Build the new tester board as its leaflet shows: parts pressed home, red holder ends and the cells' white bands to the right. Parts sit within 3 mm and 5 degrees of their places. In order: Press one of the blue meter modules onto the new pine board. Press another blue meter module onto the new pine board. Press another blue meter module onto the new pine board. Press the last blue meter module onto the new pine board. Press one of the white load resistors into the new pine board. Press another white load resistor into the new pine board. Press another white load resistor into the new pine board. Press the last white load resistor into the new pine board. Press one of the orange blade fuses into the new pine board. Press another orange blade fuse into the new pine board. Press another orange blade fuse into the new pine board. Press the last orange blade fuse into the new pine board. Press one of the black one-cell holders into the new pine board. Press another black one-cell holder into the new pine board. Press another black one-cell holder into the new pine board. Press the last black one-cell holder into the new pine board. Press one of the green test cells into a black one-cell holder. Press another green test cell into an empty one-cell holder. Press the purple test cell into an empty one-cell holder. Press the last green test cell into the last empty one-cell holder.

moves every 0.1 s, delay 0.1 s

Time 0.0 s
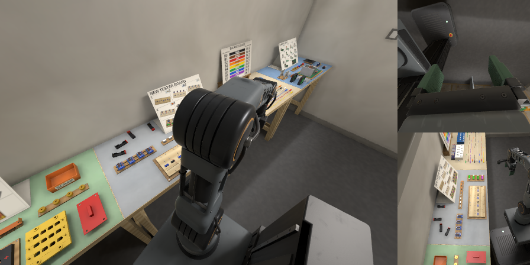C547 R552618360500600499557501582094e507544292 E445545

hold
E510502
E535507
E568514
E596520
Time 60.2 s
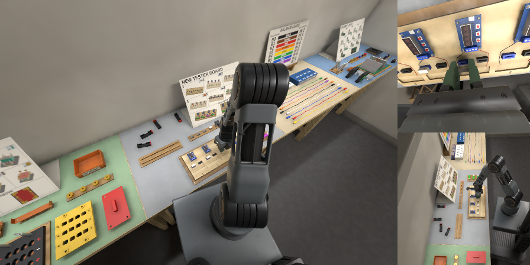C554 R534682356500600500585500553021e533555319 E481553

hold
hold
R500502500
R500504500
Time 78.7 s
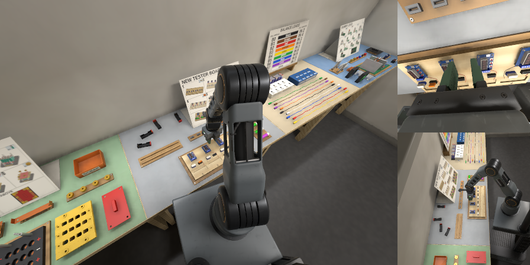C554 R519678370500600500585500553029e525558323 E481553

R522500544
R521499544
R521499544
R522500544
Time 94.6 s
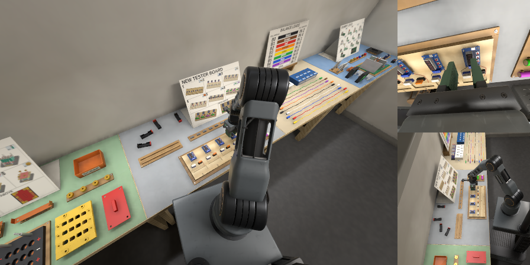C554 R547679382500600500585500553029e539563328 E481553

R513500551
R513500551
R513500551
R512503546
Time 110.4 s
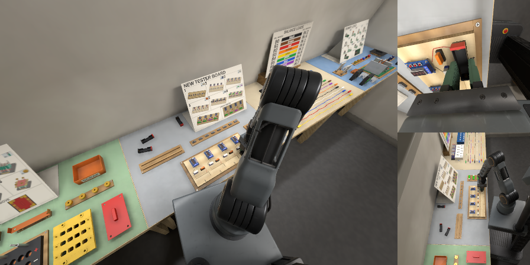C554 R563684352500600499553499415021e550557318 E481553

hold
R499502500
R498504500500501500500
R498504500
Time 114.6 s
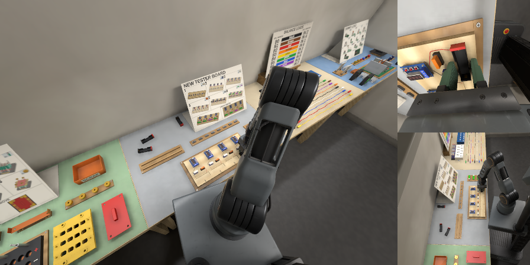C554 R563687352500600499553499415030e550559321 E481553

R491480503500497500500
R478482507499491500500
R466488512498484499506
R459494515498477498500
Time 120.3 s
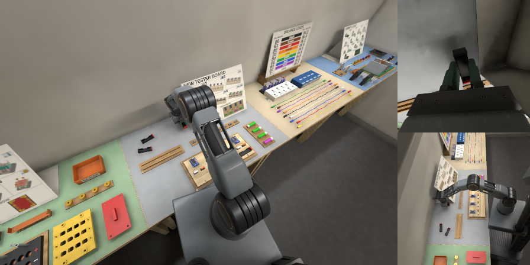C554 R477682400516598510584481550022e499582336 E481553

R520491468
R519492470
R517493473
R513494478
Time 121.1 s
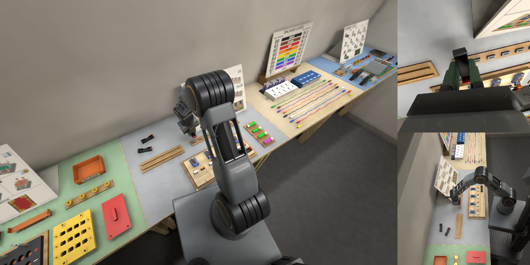C554 R491677379515598511580482557022e507564324 E481553

R532500479499470501500
R538500475499468501500
R542500472498467501500
R544500470498467500500
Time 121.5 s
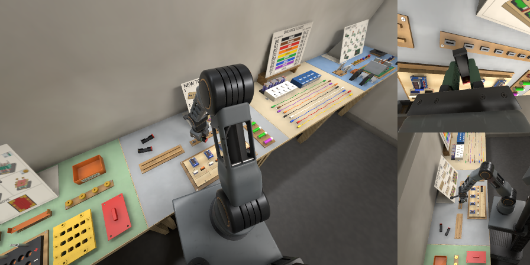C554 R506677369507599514549484586022e515557319 E481553

R544500470498467500500
R541500471498469500500
R539501474498471499500
R538501475498471499500
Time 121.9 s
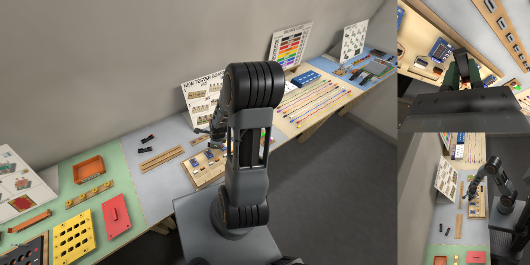C554 R524677356500599513505487599022e527551313 E481553

R538502474498471499500
R537504474498472499500
R532509478498474499500
R524514484498479499500
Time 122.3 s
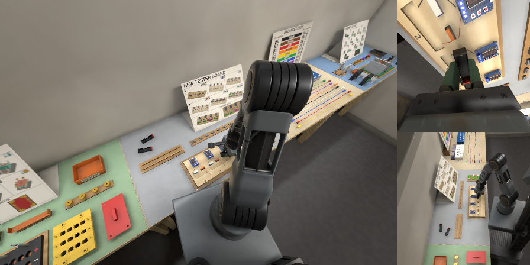C554 R540678346496599510464490593022e536549310 E481553

R514516491499486499500
R506513496500491499500
hold
hold
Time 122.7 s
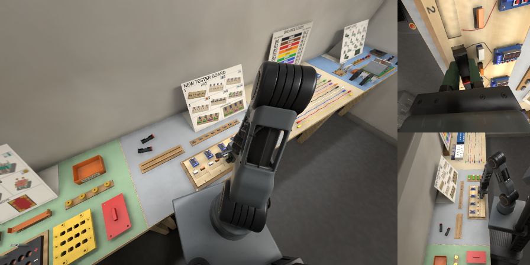C554 R546684342495600507447491585022e542552314 E481553

R500500500
hold
hold
R500501500
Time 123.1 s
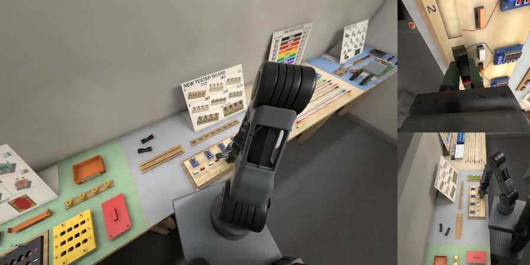C554 R546684342495600508447491584022e542553314 E481553

R500503499500500499500
R500504499
R499504500
R500504500
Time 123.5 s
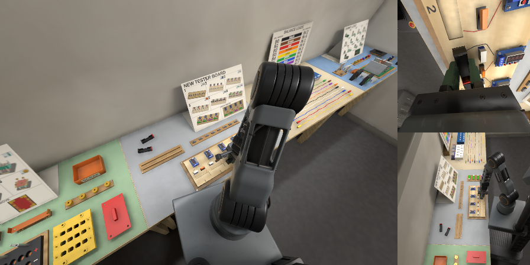C554 R546685342496600508447492585022e542553315 E481553

R500504500
R500504501
R500503501
hold
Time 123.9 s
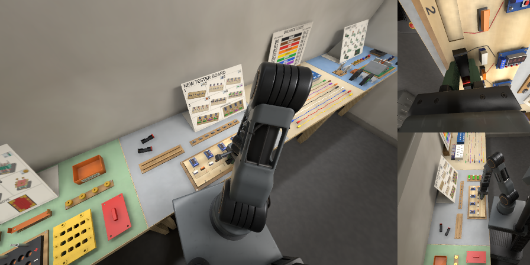C554 R546686342496600507447491584022e542554317 E481553

R500501501
hold
hold
R500500500500500500500
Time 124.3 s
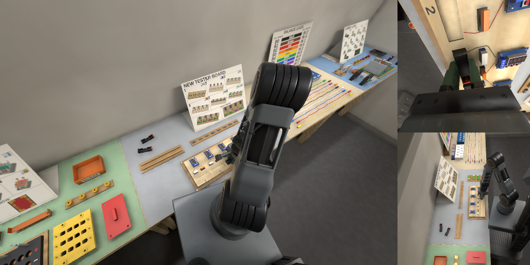C554 R546686342496600507447491585022e542554317 E481553

hold
hold
hold
R500500500500500500510
R500500500500500500508
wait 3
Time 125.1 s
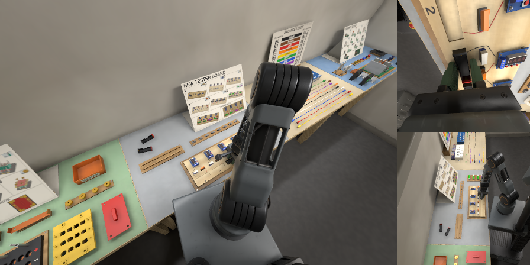C554 R546686341496600507447491585031e542554317 E481553

R500493501
R498484501501500499500
R487482504
R472485508500499500506
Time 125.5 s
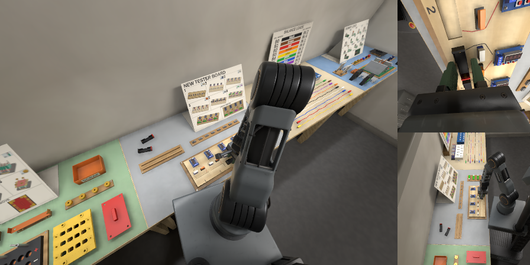C554 R545683342496600508447491585030e541552313 E481553

R460491512499499500500
R454496514499499500500
R450499515499499500500
R449499515499499500500
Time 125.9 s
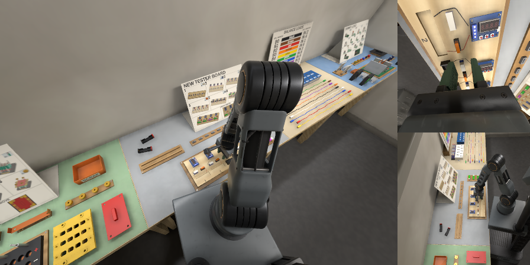C554 R530679346497600508446492584032e531550311 E481553

R449499515499498500500
R450500515499498500500
R449500516
R449500515499499501500
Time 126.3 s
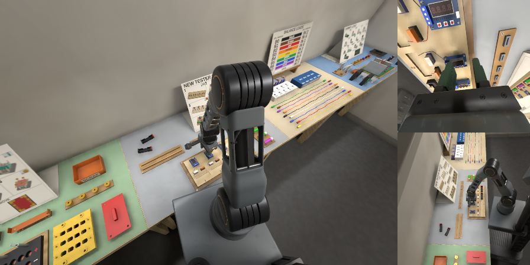C554 R509678353498600506444494583036e520552313 E481553

R450500515498499501500
R450500515498498500500
R449500515
R449500515499499500500
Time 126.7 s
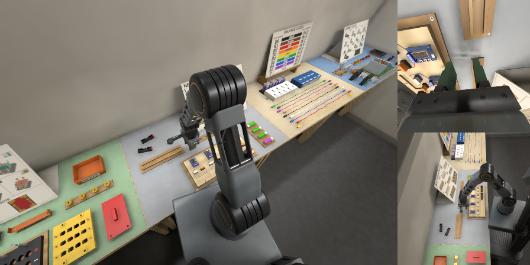C554 R487678359498600504442496582036e509557316 E481553

R450500515499499501500
R450500515499498501500
R450500515499498500500
R450500515
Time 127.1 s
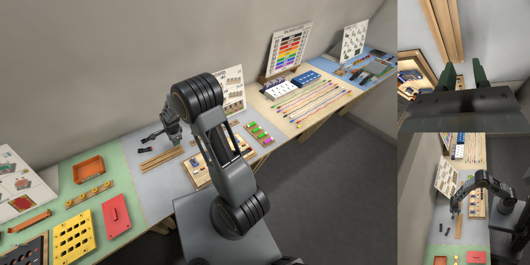C554 R465678365499600503441497581036e499564319 E481553

R451500515499499500500
R451500515499498500500
R451500515
R451502514499499500500
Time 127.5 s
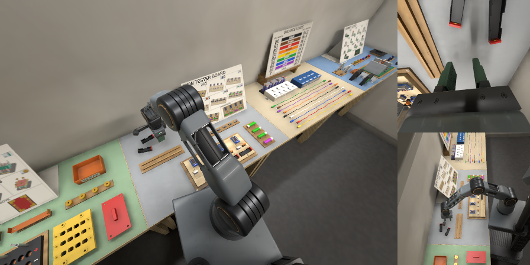C554 R444679372500600501439499579036e488575322 E481553

R458508512
R468515510500499501500
R482517506500499501500
R492516503
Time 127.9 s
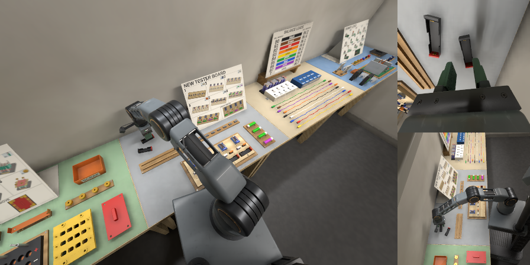C554 R426682377500600500438500578036e479591325 E481553

R498510501
R500504501
hold
hold
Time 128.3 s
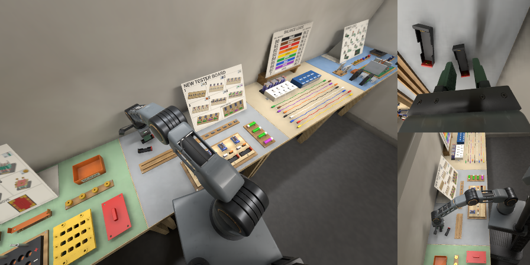C554 R423686378500600500438500578036e477595326 E481553

R501505500500499500500
R502511500
R502512500
R500508500
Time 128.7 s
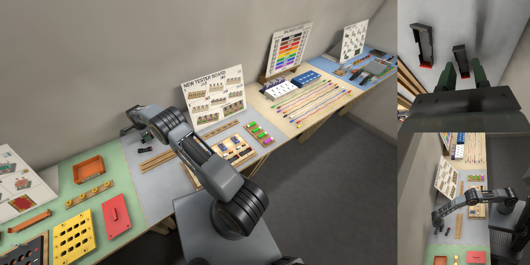C554 R424689378500600500437500578036e477597326 E481553

R500505500
R500503500
hold
hold
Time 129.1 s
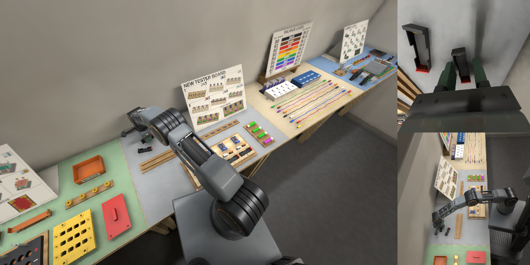C554 R424692378500600500437500578036e477598327 E481553

R500500500500500500464
hold
hold
hold
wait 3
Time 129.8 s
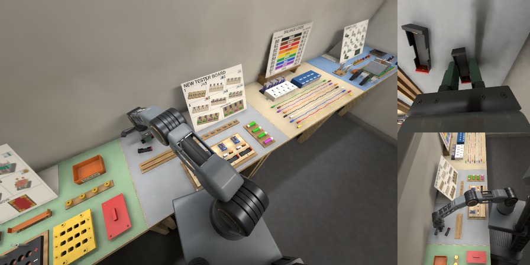C554 R424692378500600500437500578021e477598327 E481553

hold
R500498500
R500491500
R501482500
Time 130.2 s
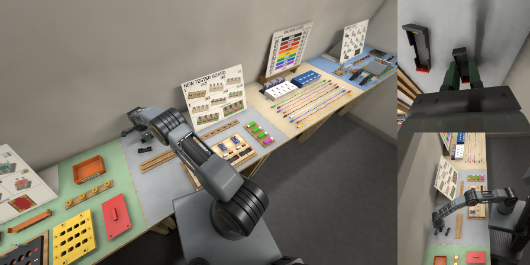C554 R424691378500600500437500578021e477598327 E481553

R501473499
R500469500
R500476500
R500486500
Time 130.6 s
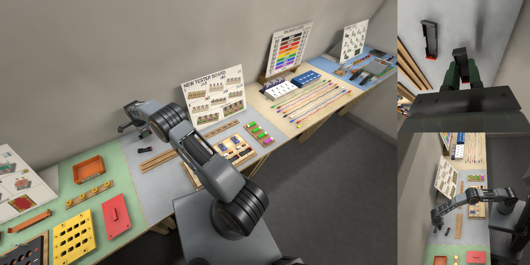C554 R424680378500600500437499578021e478591325 E481553

R500494500
R500498500
hold
hold
B496500500
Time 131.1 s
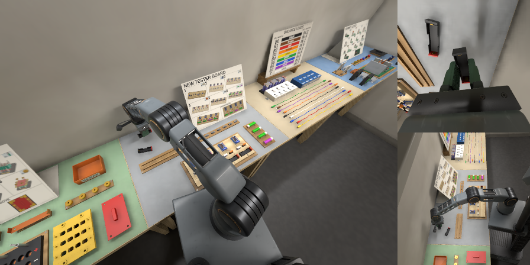C554 R424677378500600500437500578021e479589324 E481553

B483500500
B468500500
B459500500
B460500500
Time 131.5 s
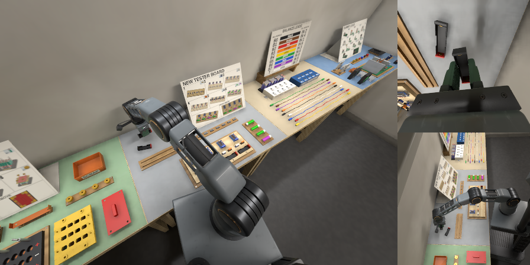C554 R424677377500600500437500578021e479590324 E481553

B470500500
B486500500
hold
hold
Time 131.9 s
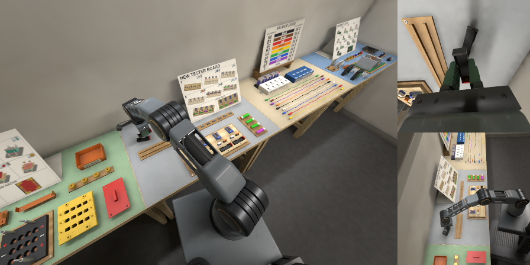C554 R424677378500600501437499578021e479589325 E481553

hold
hold
hold
R509500497
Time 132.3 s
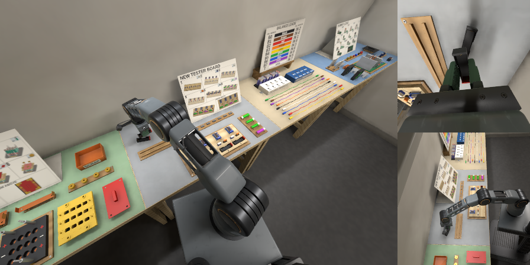C554 R424677378500600500437500578021e479589325 E481553

R520500494500501500500
R530500491
R537500488500502500500
R543500486
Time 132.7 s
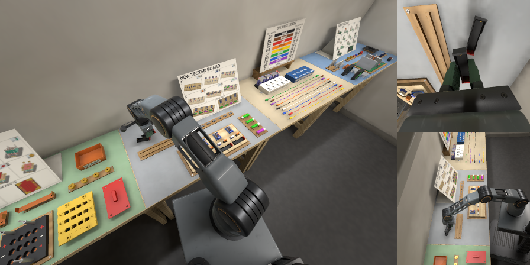C554 R432677375499600500438499578021e483583323 E481553

R548500485499502499500
R550500485499502499500
R550500485
R549500484500502499500
